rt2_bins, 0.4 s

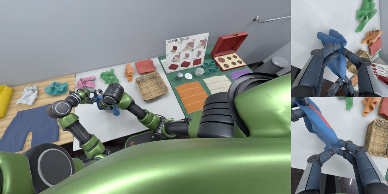R 403 123 999, 46 -2 -89, 38 -90 22, 0, tips 0 -7 142, 12 4 147, -12 -3 143. L 464 232 1000, 36 -20 -91, 70 -59 40, 0, tips 0 10 145, 12 -4 146, -12 -4 146. Base. Camera 92 -15 1602, 42 -12 -90, -27 -96 0

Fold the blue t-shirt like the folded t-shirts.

0 141 134 146 131 116 108 255 128 128 128 128 128 128 128 128 128 149 128 145 124 120 107 255 128 128 128 128 128 128 128 128 128 128 128 128
